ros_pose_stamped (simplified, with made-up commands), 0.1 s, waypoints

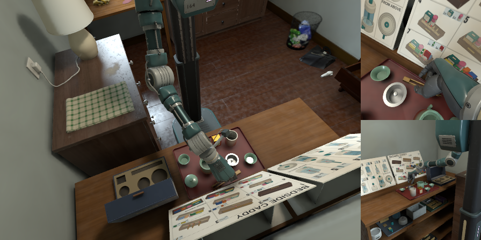R 635 -76 62, -6 34 -94, 99 17 0, 15, tips 15 26 125, 15 68 126, 6 44 74, -10 40 66, -22 39 60. Base. Camera 884 -289 902, -58 10 -81, 33 94 -11
pose: {position: {x: 0.6349, y: -0.0755, z: 0.0618}, orientation: {x: -0.635, y: -0.752, z: -0.114, w: 0.134}}
gripper: {position: 0.0152}
thumb: {thumb_x: 0.0147, thumb_y: 0.0255, thumb_z: 0.1248}
index: {index_x: 0.0153, index_y: 0.0677, index_z: 0.1257}
middle: {middle_x: 0.0062, middle_y: 0.0437, middle_z: 0.0740}
ring: {ring_x: -0.0099, ring_y: 0.0404, ring_z: 0.0660}
little: {little_x: -0.0215, little_y: 0.0391, little_z: 0.0597}
base: {forward: 0.0000, left: 0.0000, turn_left: 0.000}

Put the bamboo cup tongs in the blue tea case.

pose: {position: {x: 0.6351, y: -0.0753, z: 0.0537}, orientation: {x: -0.635, y: -0.753, z: -0.111, w: 0.132}}
gripper: {position: 0.0151}
index: {index_x: 0.0152, index_y: 0.0681, index_z: 0.1257}
middle: {middle_x: 0.0063, middle_y: 0.0435, middle_z: 0.0749}
ring: {ring_x: -0.0101, ring_y: 0.0401, ring_z: 0.0662}
little: {little_x: -0.0211, little_y: 0.0383, little_z: 0.0598}
base: {forward: -0.0001, left: 0.0006, turn_left: 0.000}
